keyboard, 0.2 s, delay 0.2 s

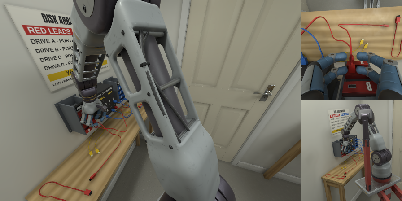R -299 407 447, -6 100 3, -35 1 -94, 20, tips 19 -18 131, 18 18 130, -18 18 131, -18 -18 130. Base. Camera 1414, 0 51 86, 100 0 0

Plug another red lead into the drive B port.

> d4 r7 s2
